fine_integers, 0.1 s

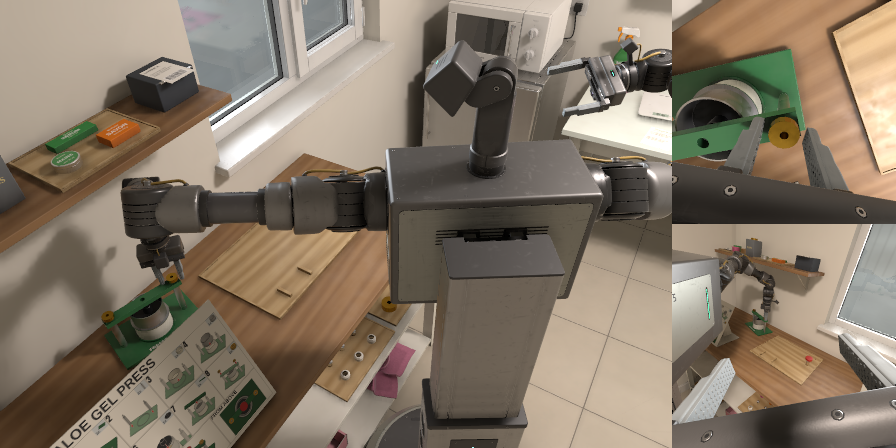R 374 -235 556, -4 99 -15, 92 10 38, 110. L 223 753 144, 0 0 -100, 30 -95 0, 42. Base. Camera -723 218 1156, 74 6 -66, 2 -100 -7
37414,-23464,55626,-10472,-16376,-13678,11000,22350,75317,14441,31018,4709,-10,4201,0,0,0

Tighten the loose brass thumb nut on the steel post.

37417,-23482,55620,-10472,-16373,-13678,11000,22398,75323,14441,28694,12685,15,4201,7,2,-1
